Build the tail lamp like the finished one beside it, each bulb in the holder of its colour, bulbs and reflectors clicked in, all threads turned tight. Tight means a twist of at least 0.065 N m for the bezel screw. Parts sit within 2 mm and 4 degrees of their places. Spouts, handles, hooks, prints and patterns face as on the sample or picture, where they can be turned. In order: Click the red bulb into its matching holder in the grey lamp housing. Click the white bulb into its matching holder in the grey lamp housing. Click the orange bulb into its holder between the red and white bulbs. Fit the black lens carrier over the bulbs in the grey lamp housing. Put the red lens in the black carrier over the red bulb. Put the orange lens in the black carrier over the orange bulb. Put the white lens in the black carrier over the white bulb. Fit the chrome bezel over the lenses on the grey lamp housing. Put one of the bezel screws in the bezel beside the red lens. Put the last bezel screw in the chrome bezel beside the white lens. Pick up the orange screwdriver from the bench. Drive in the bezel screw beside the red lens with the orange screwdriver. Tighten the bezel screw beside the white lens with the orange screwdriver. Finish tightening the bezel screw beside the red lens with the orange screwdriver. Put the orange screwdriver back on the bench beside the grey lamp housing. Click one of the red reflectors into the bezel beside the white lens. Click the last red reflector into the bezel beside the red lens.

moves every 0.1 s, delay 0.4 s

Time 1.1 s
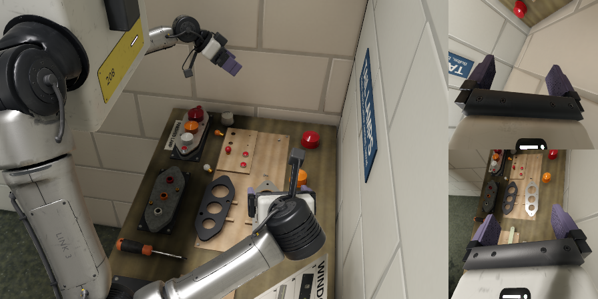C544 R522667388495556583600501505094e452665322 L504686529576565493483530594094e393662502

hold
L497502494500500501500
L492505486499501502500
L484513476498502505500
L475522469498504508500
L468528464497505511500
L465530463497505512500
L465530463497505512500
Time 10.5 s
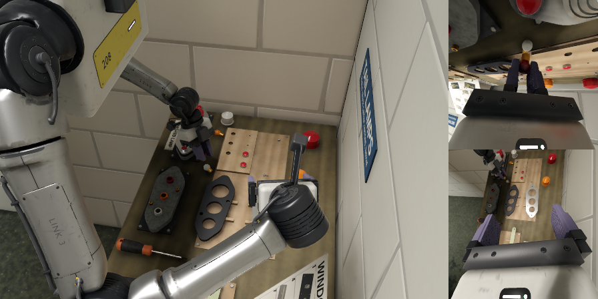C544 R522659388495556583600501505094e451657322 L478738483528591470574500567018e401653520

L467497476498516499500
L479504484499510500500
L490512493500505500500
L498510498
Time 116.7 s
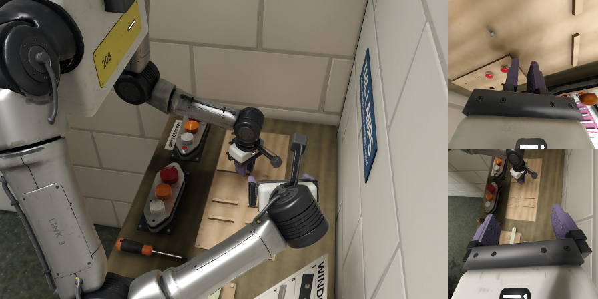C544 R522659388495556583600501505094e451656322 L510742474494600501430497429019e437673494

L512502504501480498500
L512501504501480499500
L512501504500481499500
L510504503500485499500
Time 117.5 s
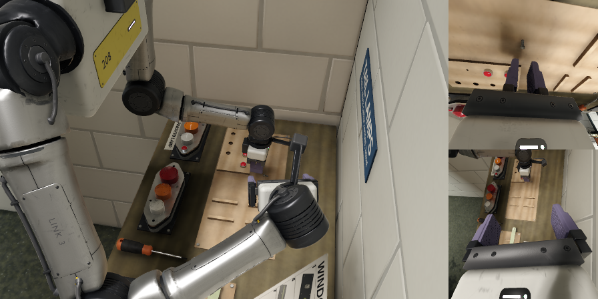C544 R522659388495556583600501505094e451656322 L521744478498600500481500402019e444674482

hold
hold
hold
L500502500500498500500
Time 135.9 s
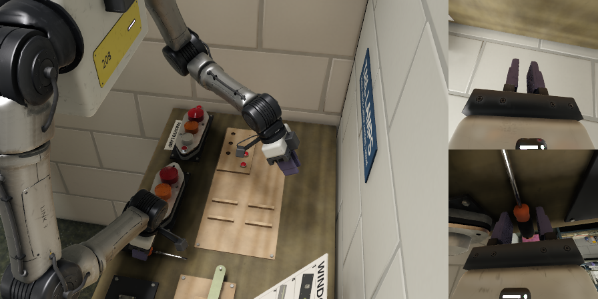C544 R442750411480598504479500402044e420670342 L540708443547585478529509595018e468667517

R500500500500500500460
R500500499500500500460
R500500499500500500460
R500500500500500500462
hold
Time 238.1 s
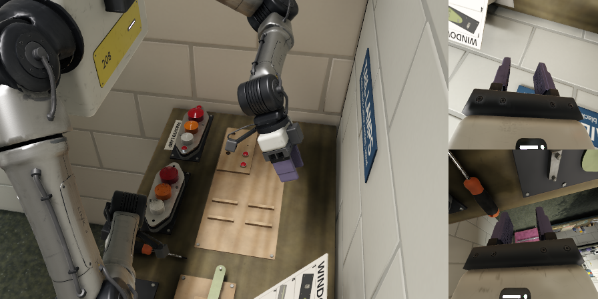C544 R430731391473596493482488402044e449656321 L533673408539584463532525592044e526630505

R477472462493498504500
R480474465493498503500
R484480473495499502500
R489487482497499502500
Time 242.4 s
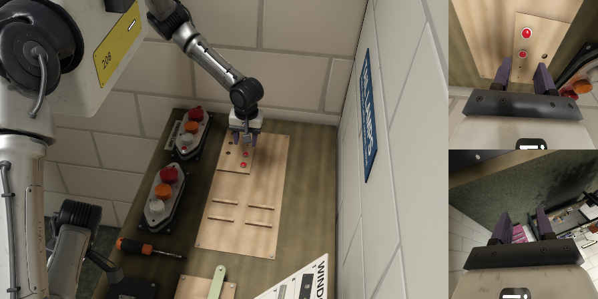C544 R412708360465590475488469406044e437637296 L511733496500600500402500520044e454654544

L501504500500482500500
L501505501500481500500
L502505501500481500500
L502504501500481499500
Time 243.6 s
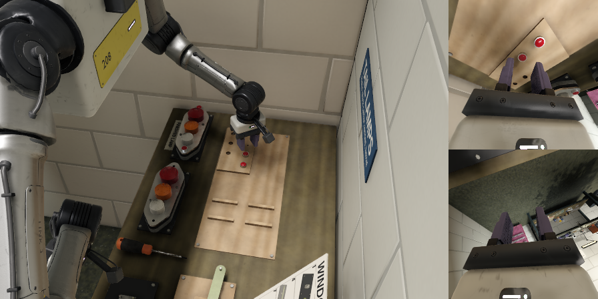C544 R412708360465590475488469406044e437637296 L513737497500600500410500457034e447661535

L501505501500481500500
L501504501500481500500
L502504501500482500500
L502504500500484500500
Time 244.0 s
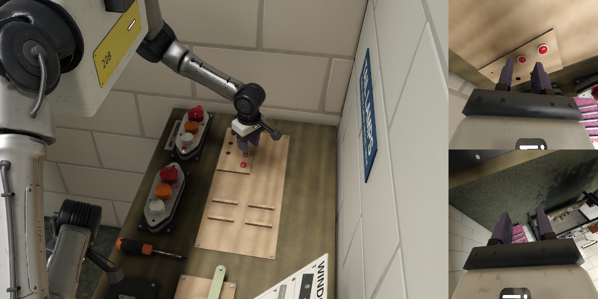C544 R412708360465590475488469406044e437637296 L514739497500600500425500434034e444664529

L501507500500488500500
L500510500500493500500
L500508500
hold
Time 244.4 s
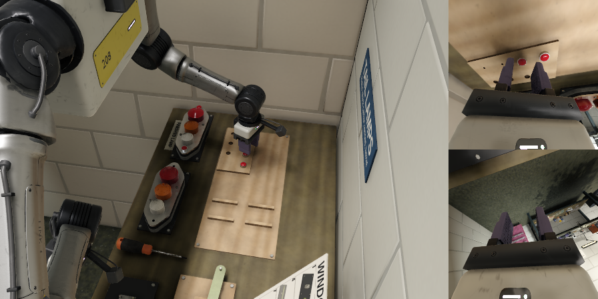C544 R412708360465590475488469406044e437637296 L514741497500600499448499415034e442667522

hold
hold
hold
L500507501501500500500
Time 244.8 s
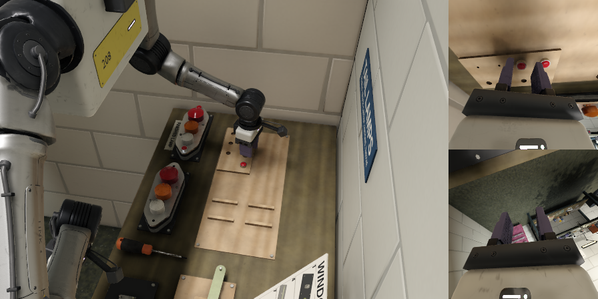C544 R412708360465590475488469406044e437637296 L514744497500600499456499410034e442667520

L501514502
L501516501
L501511500
L500506500
hold
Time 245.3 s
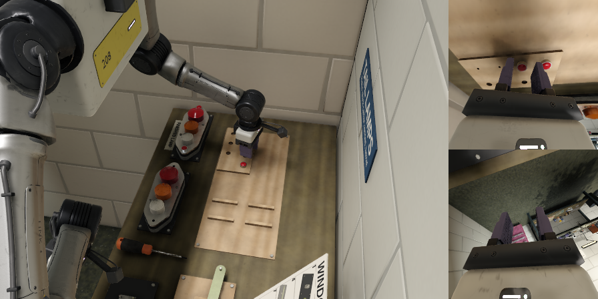C544 R412708360465590475488469406044e437637296 L514746497500600500456500410034e442668520

hold
hold
L499500499500500500466
hold
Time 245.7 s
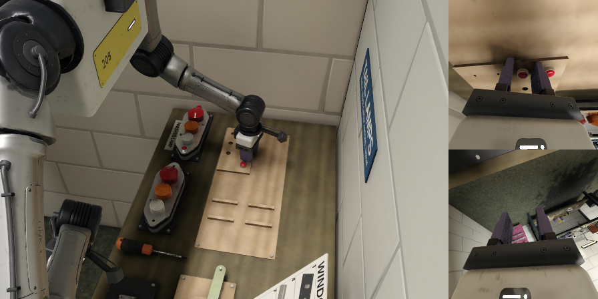C544 R412708360465590475488469406044e437637296 L515750498500600500456500410034e444668519

hold
hold
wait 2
L500495500
L500487500
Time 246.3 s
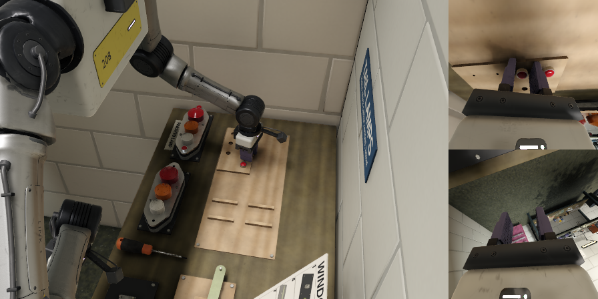C544 R412708360465590475488469406044e437637296 L514750497500600500455500410020e444668518

L494482494500502500500
L482483482500506500500
L470488469500509500500
L463491461500511500500
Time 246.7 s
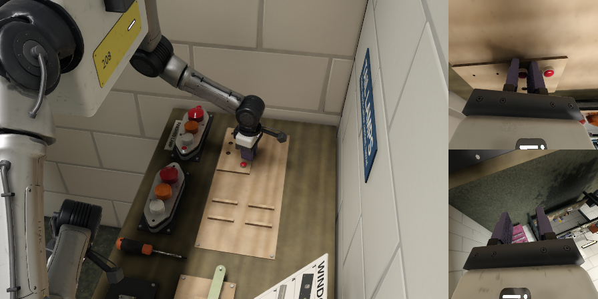C544 R412708360465590475488469406044e437637296 L514749497500600500455500410018e444668519

L462492459500513500500
L461493459500513500500
L461493459500513500500
L460493458499513500500
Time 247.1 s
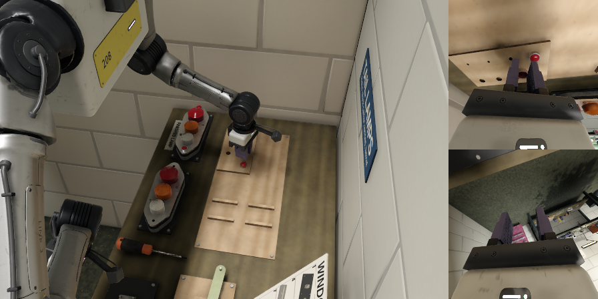C544 R412708360465590475488469406044e437637296 L508743491500600500449500414018e438667520

L460492459499513501500
L460493459500513501500
L461493459500513500500
L461493458500513500500
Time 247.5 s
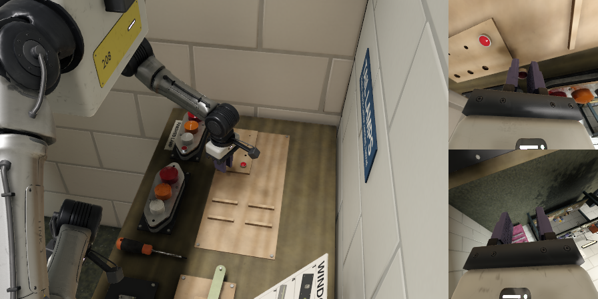C544 R412708360465590475488469406044e437637296 L492740474500600501435501424018e428667517

L461492460500512500500
L462492460500512500500e483499480
L461493459499513500500
L460493459499513500500
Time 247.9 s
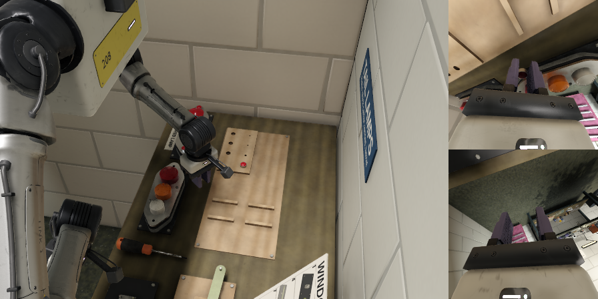C544 R412708360465590475488469406044e437637296 L474736455500600500420500440018e419666510

L464499463500512500500
L471510469500509500500
L481519479500506500500
L491521491
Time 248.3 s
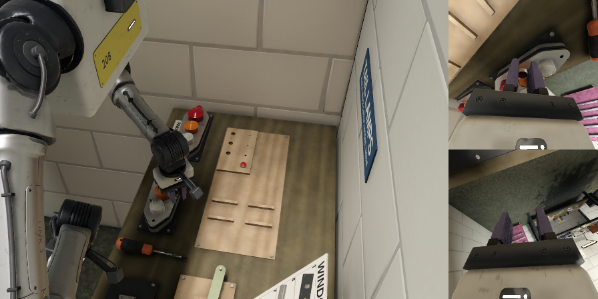C544 R412708360465590475488469406044e437637296 L460733440500600500412500453018e414666504

L498516498
L501509501
hold
hold
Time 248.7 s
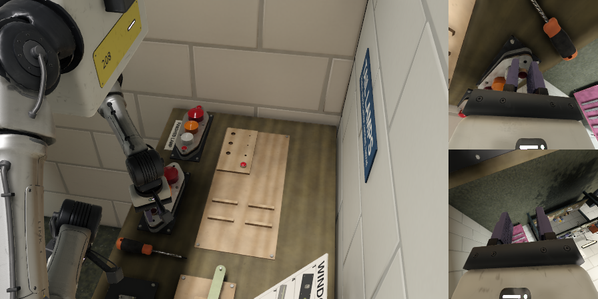C544 R412708360465590475488469406044e437637296 L448737426501600500406501466018e412666495

hold
hold
L500500500500501500500
L500501501
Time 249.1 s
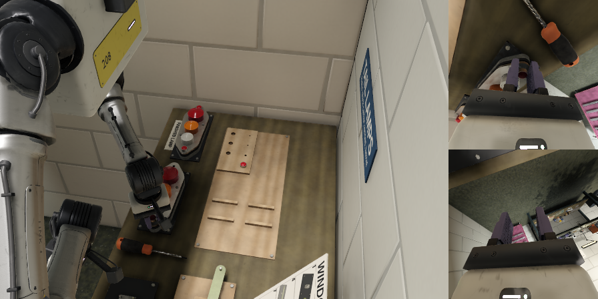C544 R412708360465590475488469406044e437637296 L448741426500600500406500466018e413667495

L499502501501501500500
L499504501
L500504500
L501504500
L500503500
hold
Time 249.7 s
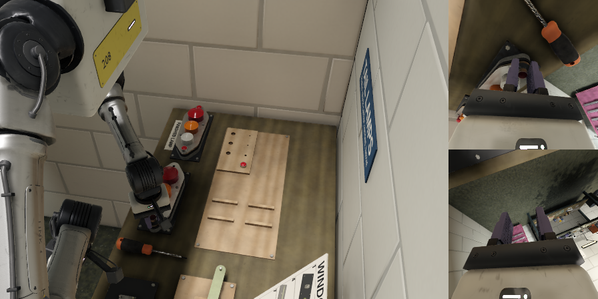C544 R412708360465590475488469406044e437637296 L448741427500600500406500467018e413667495

hold
L500502500
L500504500
L500506500
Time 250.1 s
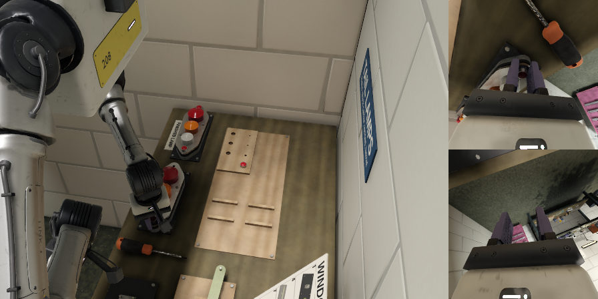C544 R412708360465590475488469406044e437637296 L448743427500600500406501467018e414667494

L500508500
L500510500
L500511500
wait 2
L500508500
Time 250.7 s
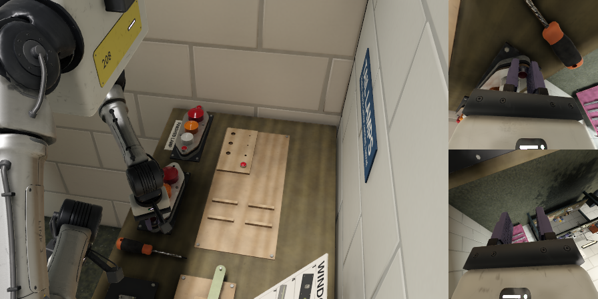C544 R412708361465590475488469406044e437637296 L448743427500600501406500467018e414667494

L500505500
L500502500
L500499500
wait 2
L500499500500500500515
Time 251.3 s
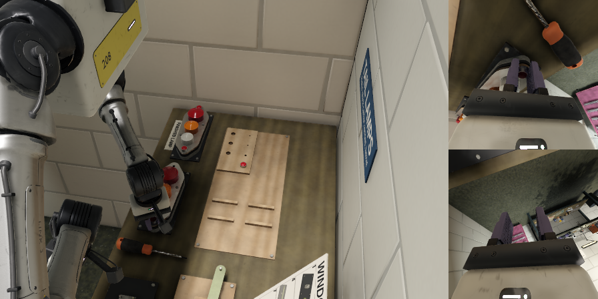C544 R412708360465590475488469406044e437637296 L448743427500600501406500467018e414667494

hold
hold
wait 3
L500498501
L500489501
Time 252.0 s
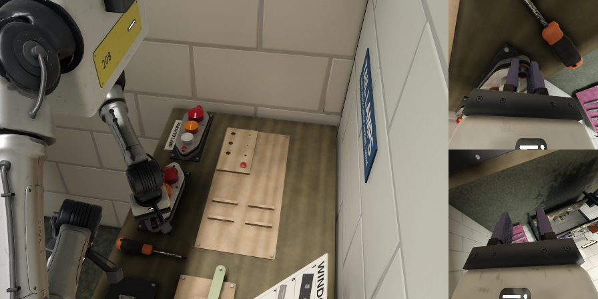C544 R412708360465590475488469406044e437637296 L448743427500600500406500467018e414667494

L501479502
L507474507500495500500
L516477514500489500500
L524487521500484500500
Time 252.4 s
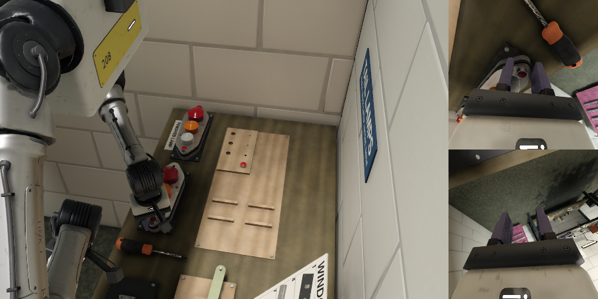C544 R412708360465590475488469406044e437637296 L448742427500600500406500467033e414667495

L527498525500481500500
L529504528500480500500
L530505528500480500500
L530505527500480499500
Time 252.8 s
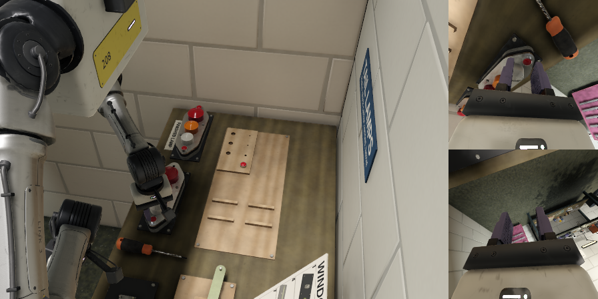C544 R412708360465590475488469406044e437637296 L451733430500600500408500460033e411665497

L530505527500479499500
L529505527500480500500
L530504527500480500500
L530504527500480500500
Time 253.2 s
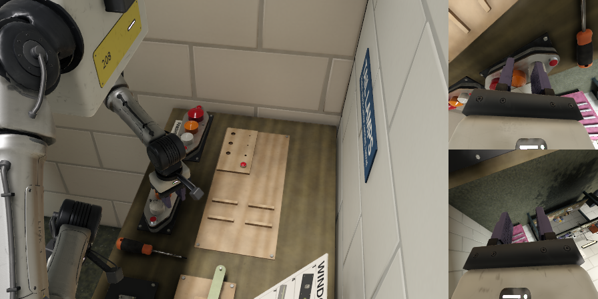C544 R412708360465590475488469406044e437637296 L464734442500600500425500434033e412665501

L529505527500480500500
L529505528500480500500
L530504527500480500500
L530504527500480500500
